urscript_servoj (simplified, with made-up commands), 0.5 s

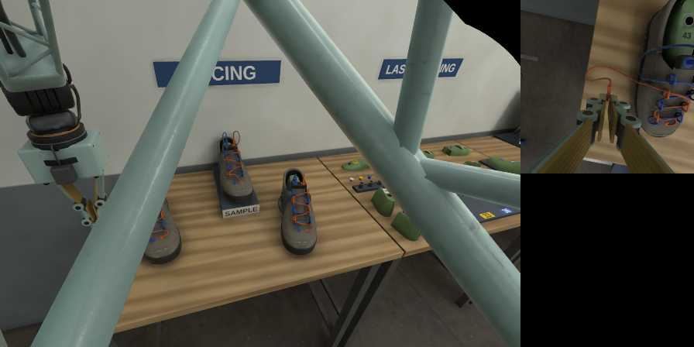R joints -28 49 81 1 49 24, 828 435 121, 0 1 -100, 6 -100 -1, 5. Torso joints 162. Camera 305 176 585, 79 -25 -56, -28 -96 3
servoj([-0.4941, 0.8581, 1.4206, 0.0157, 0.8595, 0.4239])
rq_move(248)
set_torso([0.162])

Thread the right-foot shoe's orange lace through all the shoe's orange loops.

servoj([-0.5145, 0.8822, 1.5905, -0.0019, 0.6704, 0.3405])
rq_move(255)
